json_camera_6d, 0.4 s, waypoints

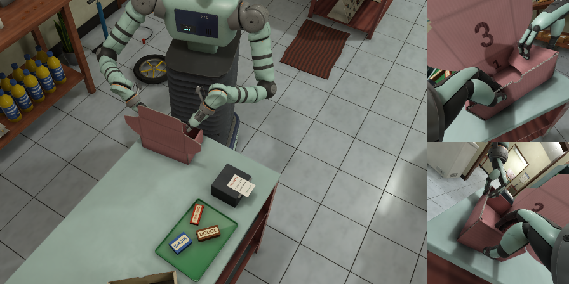R -257 -74 1689, 17 69 70, 76 36 -54, 49, tips 13 9 104, 18 69 105, 4 71 105. L -105 -61 1682, -38 38 84, 47 -71 53, 0, tips 14 -34 104, 17 -43 105, 6 -43 104. Base. Camera 2180, 2 -59 -80
{"right": {"position": [-0.257, -0.074, 1.689], "rotation": [0.625, -0.627, 0.465, 0.761, 0.357, -0.542], "gripper": 0.049, "thumb": [0.013, 0.009, 0.104], "index": [0.018, 0.069, 0.105], "middle": [0.004, 0.071, 0.105]}, "left": {"position": [-0.105, -0.061, 1.682], "rotation": [-0.795, -0.599, -0.093, 0.471, -0.707, 0.527], "gripper": 0.000, "thumb": [0.014, -0.034, 0.104], "index": [0.017, -0.043, 0.105], "middle": [0.006, -0.043, 0.104]}, "base": [0.000, 0.000, 0.000]}

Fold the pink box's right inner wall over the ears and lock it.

{"right": {"position": [-0.257, -0.069, 1.693], "rotation": [0.598, -0.640, 0.483, 0.790, 0.365, -0.493], "gripper": 0.040, "thumb": [0.013, 0.016, 0.104], "index": [0.018, 0.064, 0.105], "middle": [0.003, 0.067, 0.105]}, "left": {"position": [-0.105, -0.056, 1.691], "rotation": [-0.798, -0.596, -0.090, 0.472, -0.711, 0.521], "gripper": 0.000, "thumb": [0.017, -0.066, 0.084], "index": [0.015, -0.020, 0.092], "middle": [0.004, -0.032, 0.099]}, "base": [0.000, 0.000, 0.000]}
